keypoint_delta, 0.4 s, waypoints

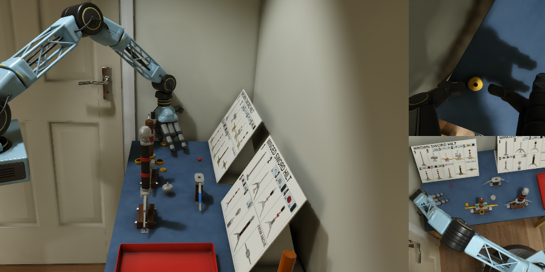R -150 772 1819, 2 100 -4, 56 -5 -83, 44, tips 0 -35 158, 30 123 159, 0 32 160, -30 124 157. Camera 791, 2 37 93, 100 -4 0

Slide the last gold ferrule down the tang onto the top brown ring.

R500517500498500505503500498t500500500i500502498m500500500r500500500
